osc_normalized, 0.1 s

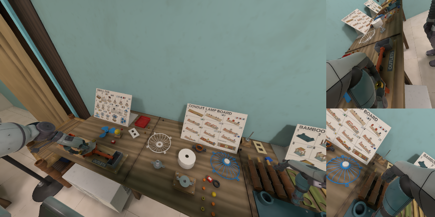R 494 -430 990, -7 0 -100, 100 0 -7, 119, tips 21 -14 152, 30 130 154, 6 130 154. L 328 697 865, 1 1 -100, -51 86 0, 9, tips 24 -36 133, 26 -77 135, 9 -55 84. Base. Camera 123 29 1554, 76 27 -60, 34 -94 0

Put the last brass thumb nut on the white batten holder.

[0.000, 0.000, 0.000, 0.000, 0.000, 0.000, -1.00, 0.000, 0.000, 0.000, 0.000, 0.000, 0.000, 0.000, 0.000, 0.000, 0.000, 0.000, -0.005, 0.000, 0.000, 0.000, 1.00, 0.000, 0.000, 0.000, 0.000, 0.000, 0.000, 0.000, 0.000, 0.000, 0.000, 0.000, 0.000]
